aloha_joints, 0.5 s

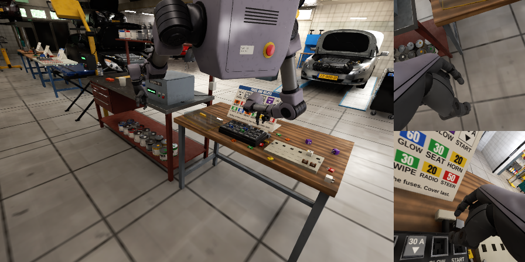R joints -15 21 94 -19 -82 103, 305 -509 102, 4 -3 -100, -7 -100 3, 19, tips 15 23 124, 23 70 126, 5 44 73, -11 40 65, -27 38 58. L joints 55 -1 32 6 -90 -46, 598 259 217, -46 34 -82, -51 65 56, 24, tips 15 -20 124, 23 -73 125, 5 -44 74, -11 -40 66, -27 -38 59. Torso joints 664. Base. Camera -567 431 631, 80 -40 -46, -43 -90 4
[0.955, -0.024, 0.560, 0.102, -1.575, -0.796, 0.25, 0.015, -0.020, 0.124, 0.023, -0.073, 0.125, 0.005, -0.044, 0.074, -0.011, -0.040, 0.066, -0.027, -0.038, 0.059, -0.268, 0.366, 1.640, -0.325, -1.439, 1.796, 0.20, 0.015, 0.023, 0.124, 0.023, 0.070, 0.126, 0.005, 0.044, 0.073, -0.011, 0.040, 0.065, -0.027, 0.038, 0.058, 0.664, 0.000, 0.000, 0.000]

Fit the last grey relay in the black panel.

[0.954, -0.024, 0.561, 0.103, -1.576, -0.796, 0.25, 0.014, -0.019, 0.124, 0.023, -0.073, 0.125, 0.005, -0.044, 0.075, -0.011, -0.040, 0.067, -0.027, -0.038, 0.059, 0.065, 0.386, 1.112, -0.274, -1.749, 1.608, 0.20, 0.015, 0.022, 0.124, 0.022, 0.070, 0.126, 0.005, 0.044, 0.073, -0.012, 0.040, 0.066, -0.027, 0.038, 0.059, 0.664, 0.000, 0.000, 0.000]
